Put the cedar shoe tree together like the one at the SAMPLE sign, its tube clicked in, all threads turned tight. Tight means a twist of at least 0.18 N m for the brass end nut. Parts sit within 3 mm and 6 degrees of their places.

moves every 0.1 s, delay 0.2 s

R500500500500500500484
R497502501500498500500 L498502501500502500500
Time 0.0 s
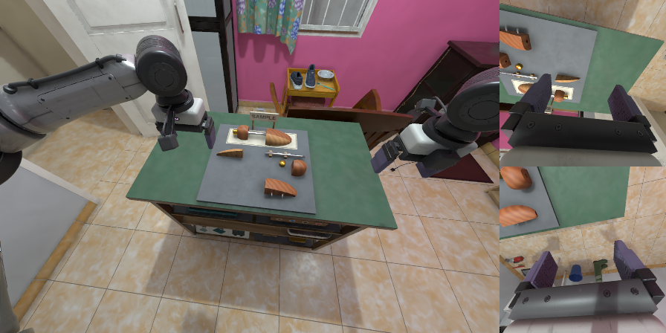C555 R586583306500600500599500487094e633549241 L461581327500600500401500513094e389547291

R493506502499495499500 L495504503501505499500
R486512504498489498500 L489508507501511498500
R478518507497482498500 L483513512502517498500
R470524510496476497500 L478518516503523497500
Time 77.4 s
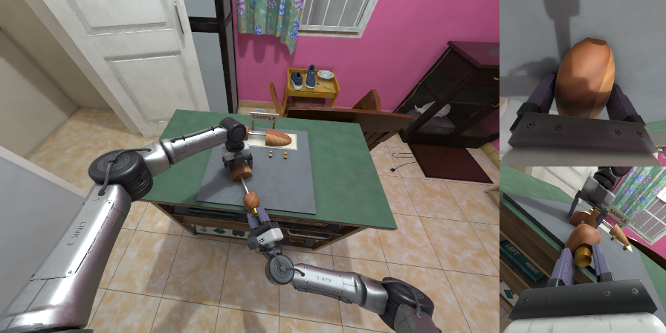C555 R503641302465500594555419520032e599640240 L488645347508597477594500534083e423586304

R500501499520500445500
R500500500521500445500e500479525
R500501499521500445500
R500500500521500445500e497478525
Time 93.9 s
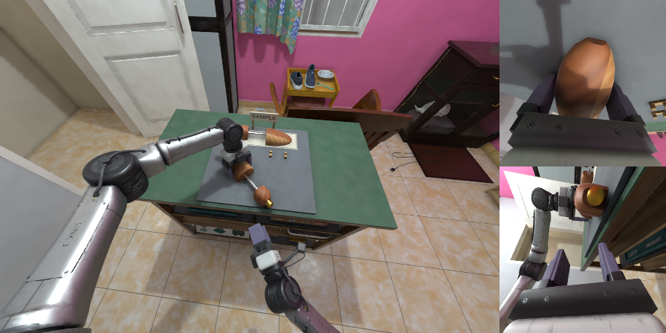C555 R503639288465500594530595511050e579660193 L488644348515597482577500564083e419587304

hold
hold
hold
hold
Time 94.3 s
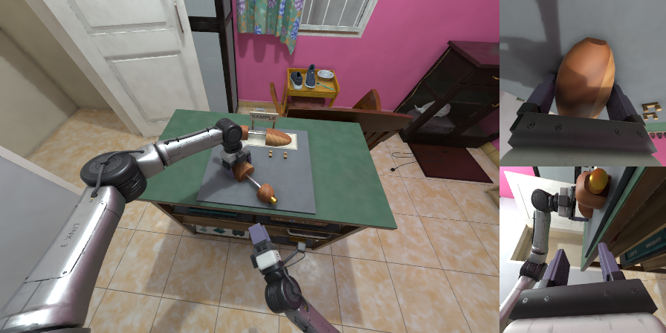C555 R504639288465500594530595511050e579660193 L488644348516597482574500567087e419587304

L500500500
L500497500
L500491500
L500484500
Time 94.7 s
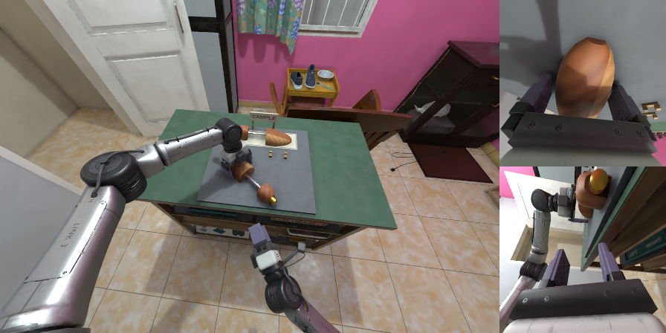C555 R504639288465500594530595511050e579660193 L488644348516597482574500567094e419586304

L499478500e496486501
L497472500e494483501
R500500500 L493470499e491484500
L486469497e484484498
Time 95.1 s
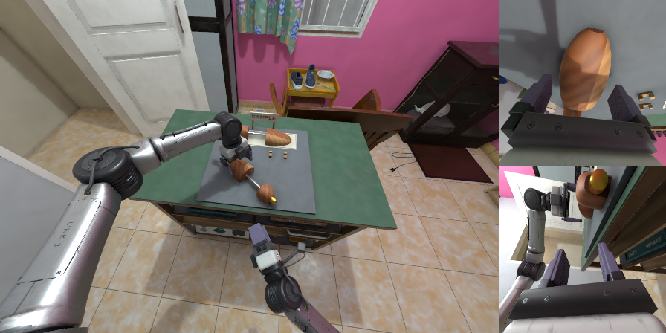C555 R504639288465500594530595511050e579660193 L488635347516597482574500567094e417581304

L481469494e479485496
L477473494e476485494
L478477494
L484484496
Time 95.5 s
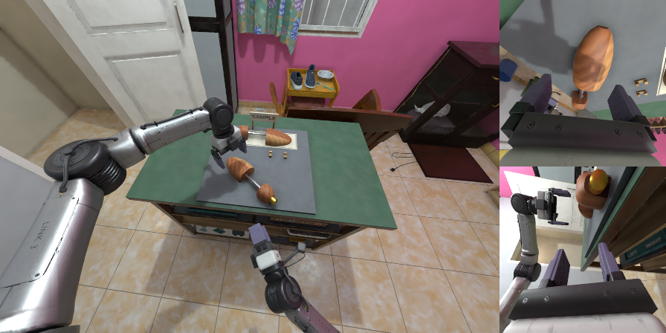C555 R504638288465500594530595511050e580660193 L480622346516597482574500567094e409574303

L490491497
L496497498
L499499500
hold
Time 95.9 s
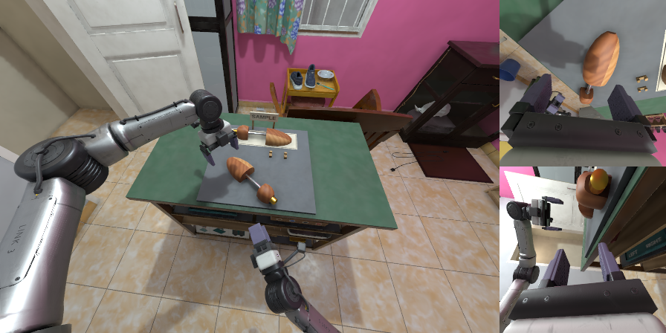C555 R504638288465500594530595511050e580660193 L475617344516597482574500567094e404572301

hold
hold
hold
hold
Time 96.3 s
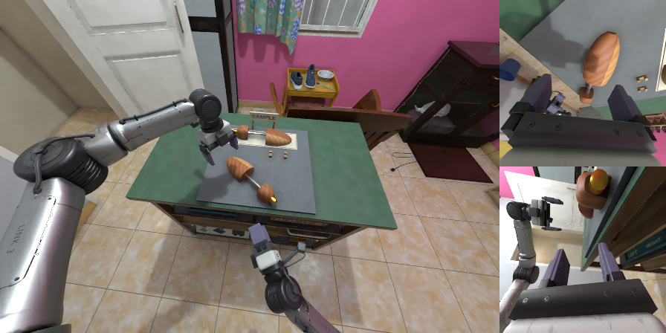C555 R504638288465500594530595511050e579660193 L475617344516597482574500567094e404572301

hold
hold
hold
hold
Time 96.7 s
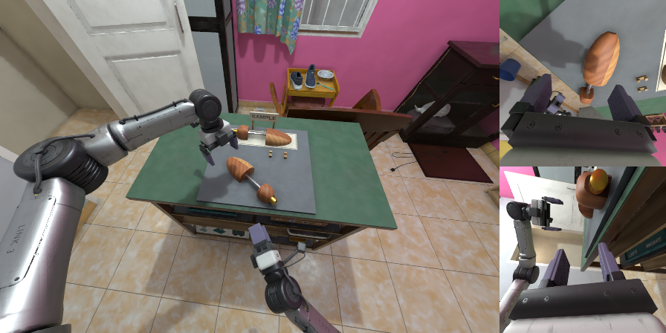C555 R504638288465500594530595511050e579660193 L475617344516597482574500567094e404572301

hold
hold
hold
hold
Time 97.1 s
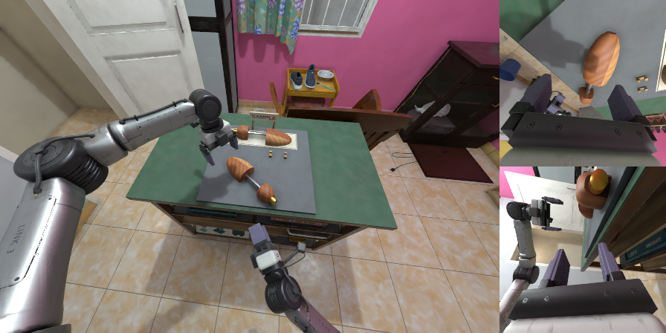C555 R504638288465500594530595511050e579660193 L475617344516597482574500567094e404572301

done
